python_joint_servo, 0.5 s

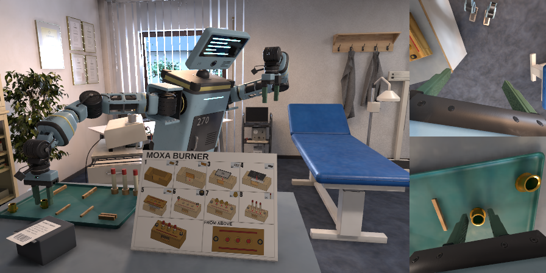R joints 97 125 -118 62 -67 62 -12, -76 -810 33, -2 0 -100, -85 -52 2, 41. L joints 121 18 -69 91 105 -114 79, 428 60 374, 0 0 -100, 0 100 0, 110. Torso joints 478. Base. Camera 1073 -1267 512, -61 77 -21, 79 62 -1
right.servo_j([1.689, 2.187, -2.059, 1.079, -1.166, 1.087, -0.206])
right.gripper.move(0.041)
left.servo_j([2.104, 0.310, -1.200, 1.593, 1.836, -1.998, 1.386])
left.gripper.move(0.110)
torso.move(0.478)
base.move(0.000, 0.000, 0.000)

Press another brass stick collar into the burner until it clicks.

right.servo_j([1.688, 2.188, -2.059, 1.080, -1.165, 1.086, -0.206])
right.gripper.move(0.017)
